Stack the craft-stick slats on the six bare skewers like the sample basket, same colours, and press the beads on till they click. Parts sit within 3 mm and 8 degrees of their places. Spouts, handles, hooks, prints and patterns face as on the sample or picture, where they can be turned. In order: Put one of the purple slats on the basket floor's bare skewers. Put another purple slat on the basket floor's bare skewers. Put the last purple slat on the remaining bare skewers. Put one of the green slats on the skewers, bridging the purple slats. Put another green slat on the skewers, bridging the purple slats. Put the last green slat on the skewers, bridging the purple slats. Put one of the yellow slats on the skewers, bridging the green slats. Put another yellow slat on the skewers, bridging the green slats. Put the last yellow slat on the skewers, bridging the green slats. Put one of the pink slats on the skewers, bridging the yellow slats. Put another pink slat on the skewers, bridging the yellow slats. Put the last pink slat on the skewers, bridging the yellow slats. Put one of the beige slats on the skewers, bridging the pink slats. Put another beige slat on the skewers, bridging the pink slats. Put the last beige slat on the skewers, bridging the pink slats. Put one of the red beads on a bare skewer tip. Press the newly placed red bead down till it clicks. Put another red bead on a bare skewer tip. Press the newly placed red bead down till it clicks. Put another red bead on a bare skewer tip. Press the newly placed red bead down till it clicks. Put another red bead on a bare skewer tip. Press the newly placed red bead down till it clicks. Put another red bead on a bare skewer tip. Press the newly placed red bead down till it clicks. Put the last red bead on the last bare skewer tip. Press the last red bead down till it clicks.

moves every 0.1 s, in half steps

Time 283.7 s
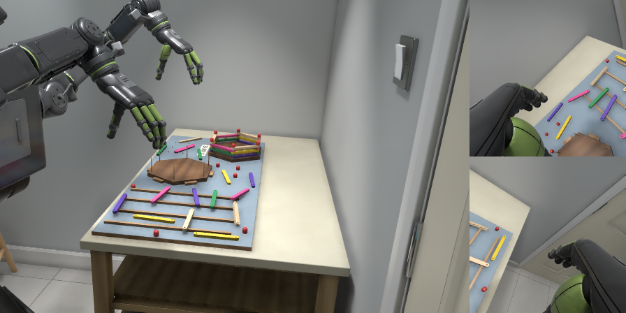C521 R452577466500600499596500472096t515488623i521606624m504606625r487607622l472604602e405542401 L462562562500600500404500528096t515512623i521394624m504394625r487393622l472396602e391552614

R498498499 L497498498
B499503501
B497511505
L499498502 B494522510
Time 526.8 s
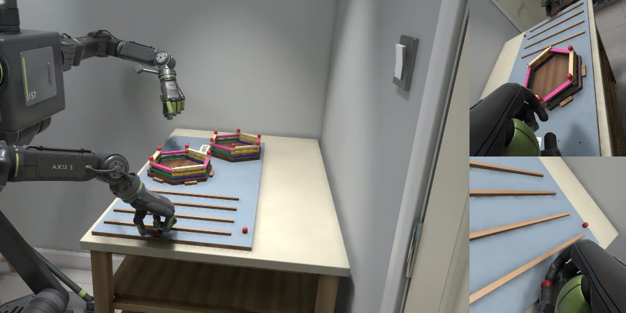C521 R460642478501600500591499541002t517534606i519557608m506544563r490542557l478541551e378576425 L445612632499600500460500592008t518469606i518436608m506457574r490460566l479461559e370553683

R499466518i500497499m500500502r500500501
R499460542t501503499r500500502l501499502e520490506
R498456572m500500502
R499456592m500500502
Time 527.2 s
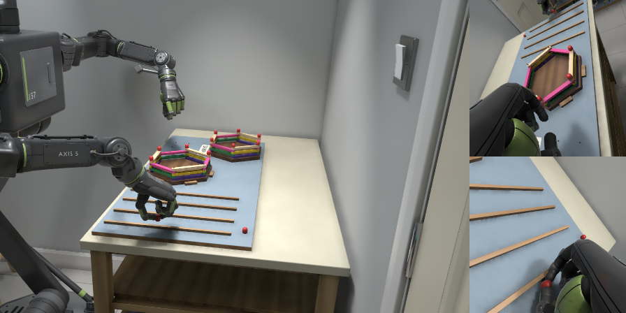C521 R460635487501600500591499541002t518534606i518557609m506544565r490542559l479541553e382575427 L445612632499600500460500592008t518469606i518436608m506457574r490460566l479461559e370553683

R500456600r500500501l500500501
R498460602
R498462600t500502499m500500501
R498468600e566504555
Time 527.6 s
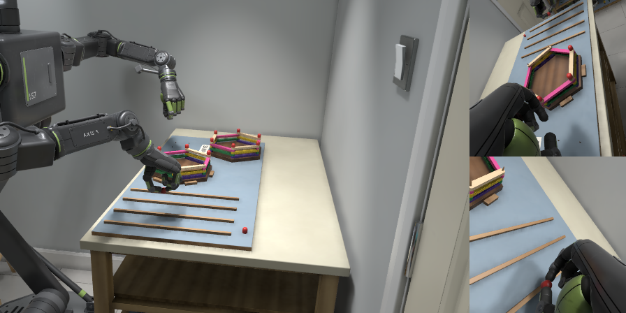C521 R461627506501600499591499541002t518534606i518557609m507544567r490542560l478541554e395577436 L445612632499600500460500592008t518469606i518436608m506457574r490460566l479461559e370553683

R498474600
R498478600r500500501
R498482600
R498484600
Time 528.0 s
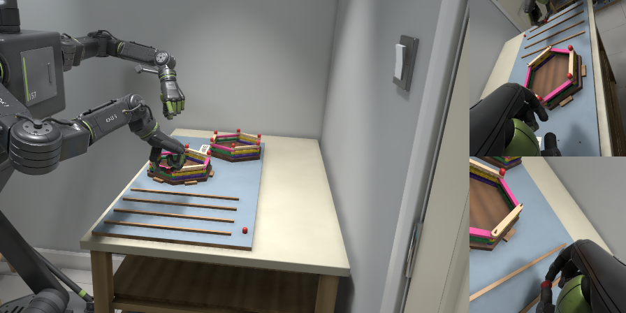C521 R461622531501600499591499541002t518534606i518557609m507544567r490542560l478541554e408579450 L445612632499600500460500592008t518469606i518436608m506457574r490460566l479461559e370553683

R498490600
R499496594e543502584
R497500584e534500575
R499504564
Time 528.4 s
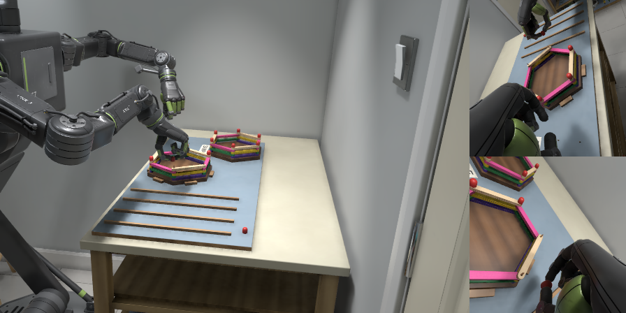C521 R461621551501600499591500541002t518534606i518557609m507544567r490542560l478541554e417580468 L445612632499600500460500592008t518469606i518436608m506457574r490460566l479461559e370553683

R497510540
R496516520
R497516508
R498512500
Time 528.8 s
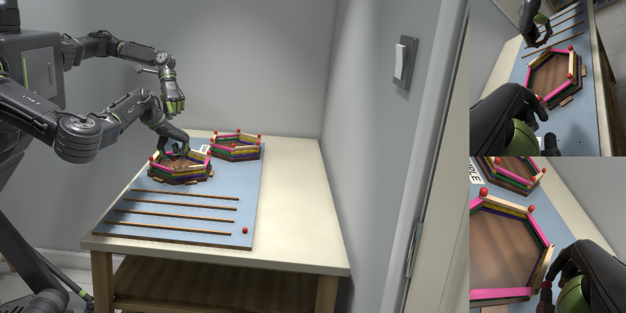C521 R461624558501600499591499541002t518534606i518557609m507544567r490542560l478541554e418582473 L445612632499600500460500592008t518469606i518436608m506457574r490460566l479461559e370553683

R498508498
hold
R498500498
hold
hold
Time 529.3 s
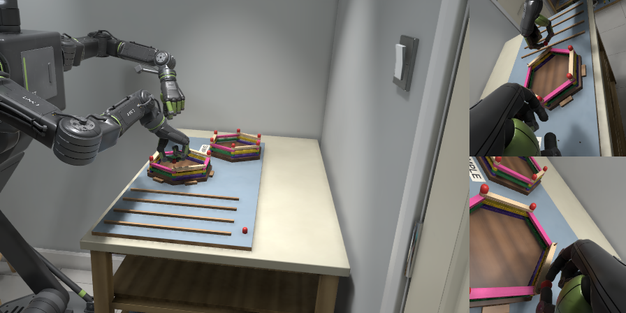C521 R461626558501600499591499541002t518534606i518557609m507544567r490542560l478541554e418583473 L445612632499600500460500592008t518469606i518436608m506457574r490460566l479461559e370553683

hold
R498502498498500500500
R498504498494500500500
R498506498
R498504498
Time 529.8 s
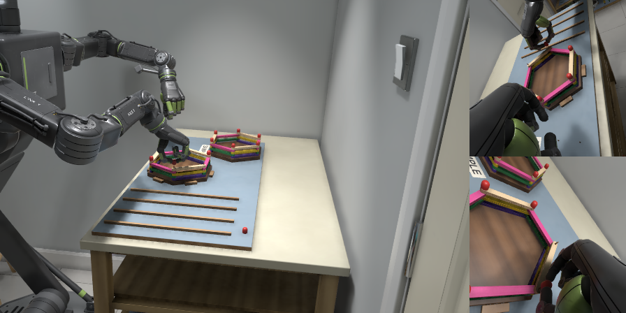C521 R461627557501600497591500541002t518534606i518557609m507544567r490542560l478541554e418583474 L445612632499600500460500592008t518469606i518436608m506457574r490460566l479461559e370553683

R498504498
R498504498
R498508498
R498508498
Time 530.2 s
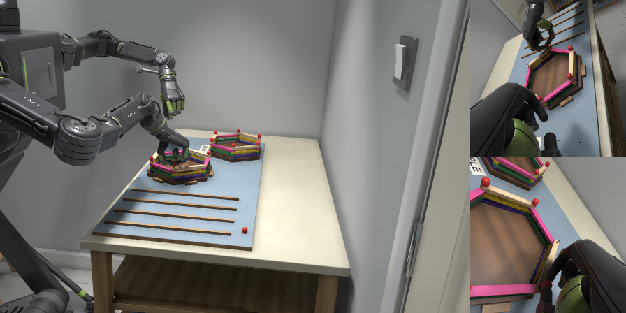C521 R461628557501600497591500541002t518534606i518557608m507544567r490542560l478541554e418584474 L445612632499600500460500592008t518469606i518436608m506457574r490460566l479461559e370553683

R498504500
hold
hold
R498498498
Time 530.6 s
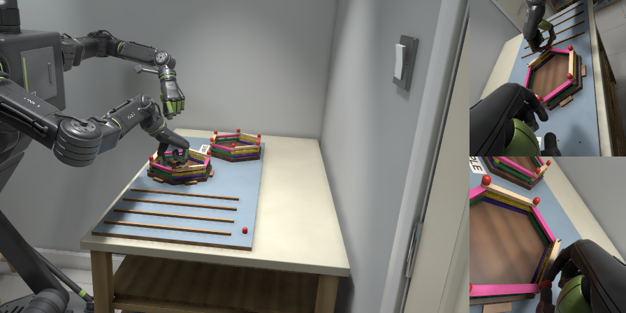C521 R461629557501600497591500541002t518534606i518557608m507544567r490542560l478541554e418584474 L445612632499600500460500592008t518469606i518436608m506457574r490460566l479461559e370553683

Ri501498499
R498496498t500501500i500499500
R498494498t500499500i500501500
R498490498t500496500i499503500
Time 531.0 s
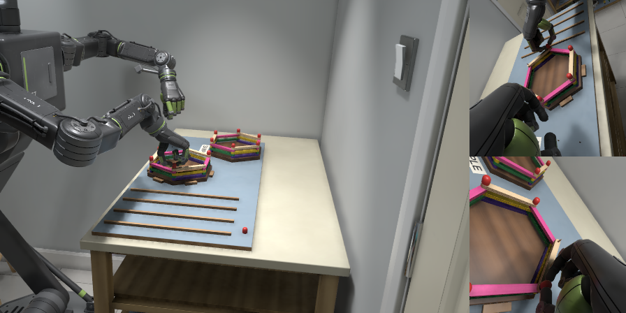C521 R461629557501600497591500541002t517533607i519557609m507544567r490542560l478541554e418584474 L445612632499600500460500592008t518469606i518436608m506457574r490460566l479461559e370553683

R496488498t500495500i499505500
R490486495502500500500
R485486493t500499500i500504499m500500502r500500502l500500502
R481488490504500500500t500501500i500502499m500499505l501498503
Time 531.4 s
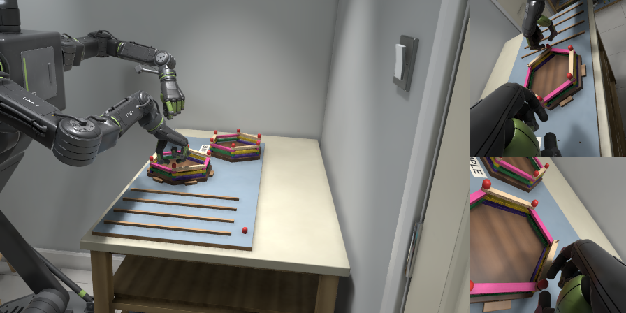C521 R460627557501600498591500541010t517528607i518563609m507544568r490542561l478541554e418583473 L445612632499600500460500592008t518469606i518436608m506457574r490460566l479461559e370553683

R479494490l500499504
R485500493502500500500m500500504r500500502l501499503
R490504495r500500502l500500502
R494508498m500500502
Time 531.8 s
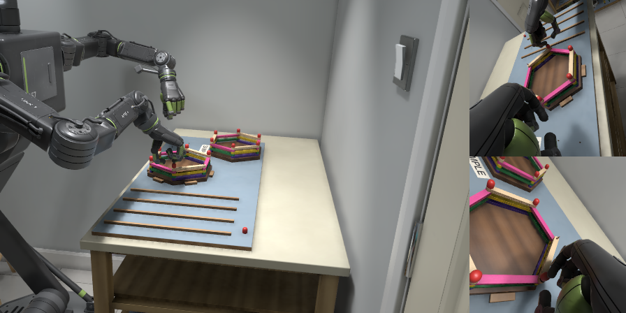C521 R457626556501600499591499541009t518530607i518564608m507543573r490542563l479539558e417584471 L445612632499600500460500592008t518469606i518436608m506457574r490460566l479461559e370553683

R498510498r500499501l500500501
R498514498r500499501
R496518498
R496520498r500499501
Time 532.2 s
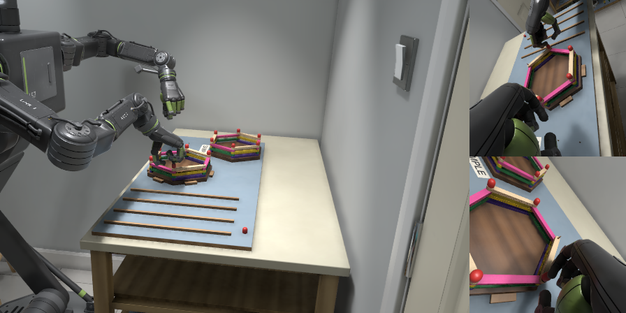C521 R457628556502600500591498541008t518530607i518562605m507543574r490541565l478539559e416585471 L445612632499600500460500592008t518469606i518436608m506457574r490460566l479461559e370553683

R496524496i499502503e498504500
R494522496i499503504
Ri499504506
hold
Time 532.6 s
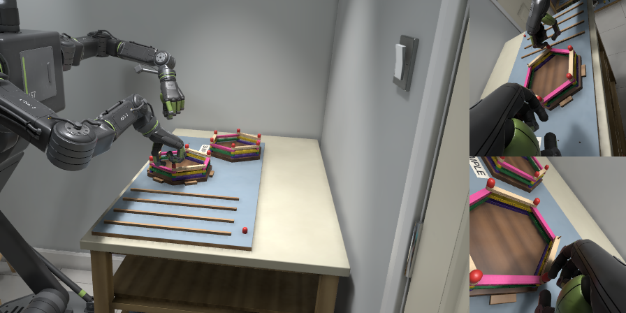C521 R457628556503600501591497541007t518530607i518561604m507543574r490540566l478539559e416585471 L445612632499600500460500592008t518469606i518436608m506457574r490460566l479461559e370553683

Ri498505507
R494518496i498506508
R494508496
R494496496498500504500i498507508
R496494496i498507506
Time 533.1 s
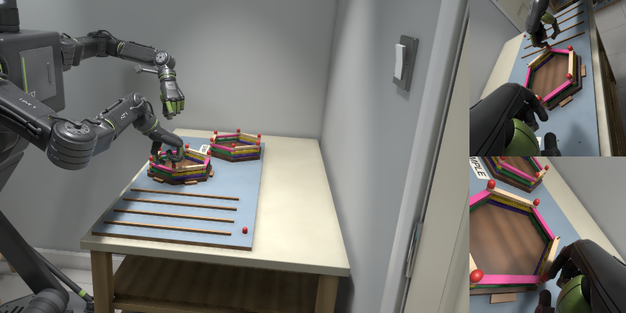C521 R457627556502600500591498541008t518530607i518563609m507543574r490540566l478539559e416584470 L445612632499600500460500592008t518469606i518436608m506457574r490460566l479461559e370553683

R498494496
R507488489500502502500i499505502
R518480475500504502500i499504501
R536476453500506500500i500500498
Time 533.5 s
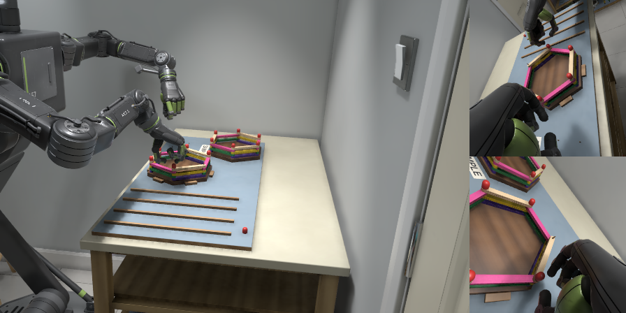C521 R459625553501600500592499540011t518530607i516568613m507543574r490540566l478539559e416583469 L445612632499600500460500592008t518469606i518436608m506457574r490460566l479461559e370553683

R551476434500506500500i501496496
R560480423500508500500i501496496
R562484421500508500500i501497497e491476463
R562488421500508500500e491480467
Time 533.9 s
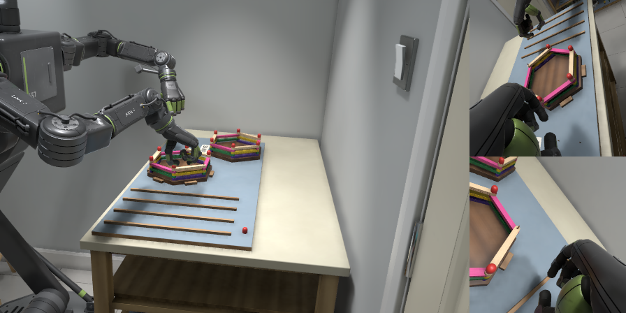C521 R471621538500600500594500535009t518530607i517565608m507543574r490540566l478539559e414578460 L445612632499600500460500592008t518469606i518436608m506457574r490460566l479461559e370553683

R564492421500508498500e492482473
R564498421500510498500
R562502421500510500500
R562508421500508500500
